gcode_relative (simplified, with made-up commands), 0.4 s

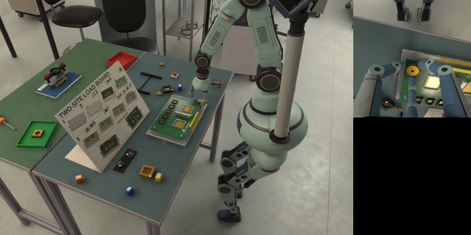R 275 -8 49, 0 0 -100, 49 87 0, 32, tips 0 -25 146, 21 12 146, -21 12 146. Base. Camera 160 1122 987, 15 -71 -68, -98 -21 1

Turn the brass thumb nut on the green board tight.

G91 G1 X0.0 Y0.0 Z0.0 A0.1 B0.0 C50.6 S32.9
